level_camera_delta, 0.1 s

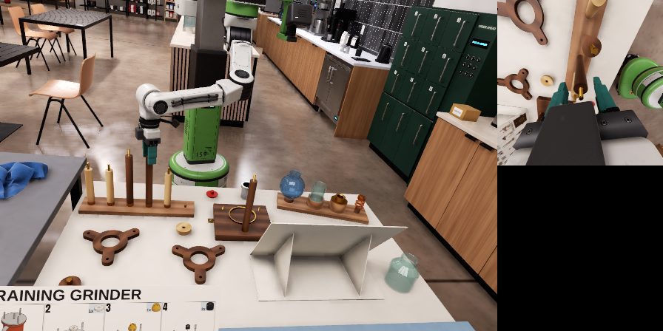R -275 586 1074, 0 100 0, -51 0 86, 50. Base. Camera 818, 7 47 88, 99 -15 0

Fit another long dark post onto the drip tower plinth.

R500526500500500500500 B500500500
